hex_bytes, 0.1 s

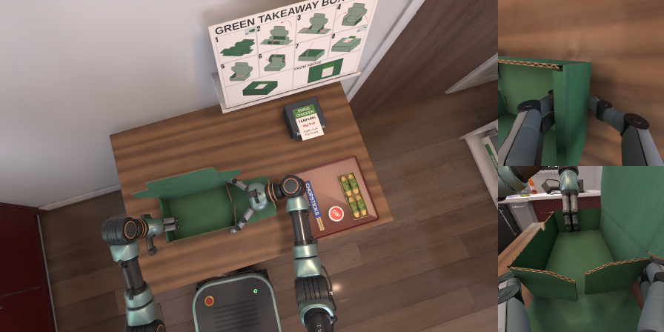R -76 1104 103, -91 36 -20, -22 0 98, 126, tips 0 -88 137, 12 87 138, -12 85 140. L -270 1126 33, 34 94 8, -91 35 -22, 16, tips 0 17 142, 12 -17 145, -12 -16 145. Base. Camera 1147, 0 98 21, 100 0 0

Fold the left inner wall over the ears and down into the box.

8008008008008008000008008008008008008008008008008008008007E0812805DF4800800800800800800800800800800800800
